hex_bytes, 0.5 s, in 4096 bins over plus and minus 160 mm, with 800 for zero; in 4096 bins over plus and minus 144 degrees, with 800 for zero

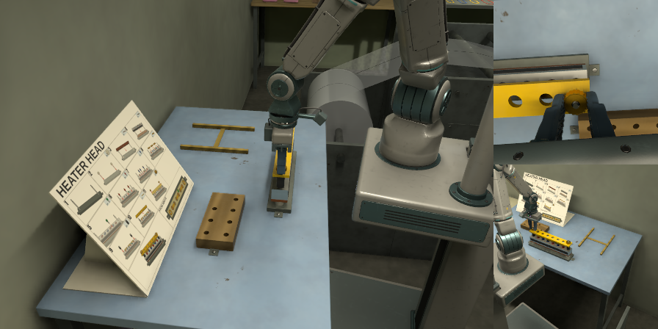R 85 569 888, 0 100 0, -12 0 -99, 24. Base. Camera 702, 0 54 84, 100 1 0

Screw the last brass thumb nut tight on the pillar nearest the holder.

800800800800800800995800800800
